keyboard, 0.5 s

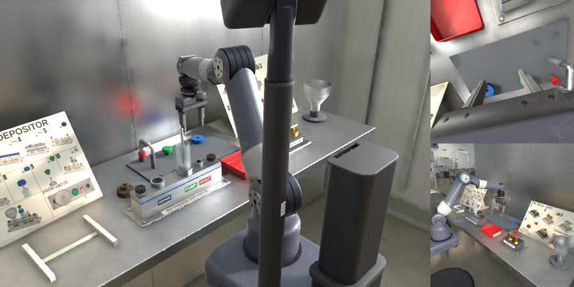R -98 609 1365, 1 100 0, -74 0 -67, 72. Base. Camera 1647, -1 45 89, 100 2 0

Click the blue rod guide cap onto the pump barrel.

> d7 f64 w93
